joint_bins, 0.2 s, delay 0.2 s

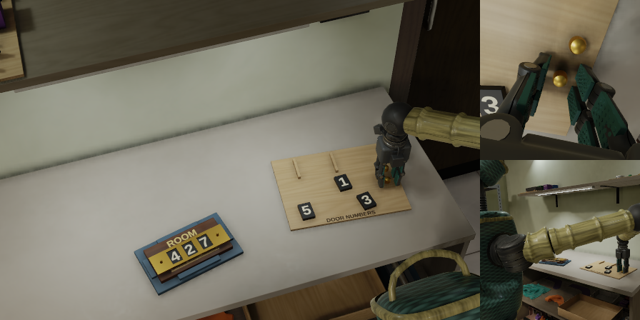R joints 109 43 56 88 -75 -70 -135, 833 -306 852, -1 0 -100, -13 -99 0, 33. Torso joints 579. Camera -345 388 2471, 63 -15 -76, -26 -97 -3

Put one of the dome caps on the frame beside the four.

129 129 128 129 127 129 129 1 128
